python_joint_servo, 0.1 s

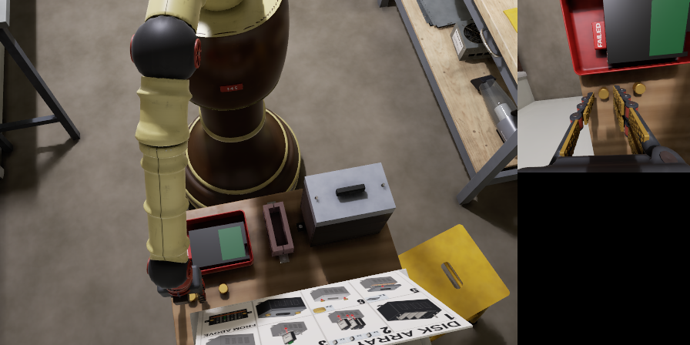R joints 15 60 26 58 0 37 -13, 709 -177 45, -1 0 -100, 2 100 0, 40. Torso joints 363. Base. Camera 978 -26 1260, -42 5 -90, 15 99 -2
arm.servo_j([0.255, 1.041, 0.450, 1.011, -0.004, 0.647, -0.229])
arm.gripper.move(0.040)
torso.move(0.363)
base.move(0.000, 0.000, 0.000)

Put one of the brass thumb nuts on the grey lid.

arm.servo_j([0.256, 1.069, 0.454, 0.995, 0.000, 0.623, -0.233])
